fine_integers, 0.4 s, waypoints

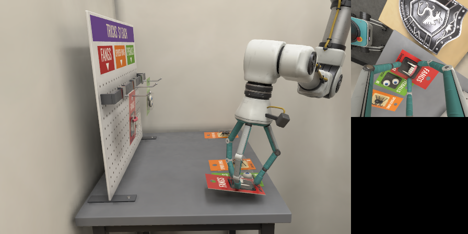R 483 -65 866, 17 -2 -99, 94 -31 16, 54, tips 0 -33 199, 30 16 199, -29 16 199. Base. Camera 808 487 1192, -28 -93 -25, -95 30 -5
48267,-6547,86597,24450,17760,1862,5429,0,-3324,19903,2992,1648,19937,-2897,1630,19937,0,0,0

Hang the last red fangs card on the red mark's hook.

53471,-13753,91061,20977,15590,6904,3957,0,-2851,19815,2133,1248,19782,-2108,1236,19751,-3,15,1
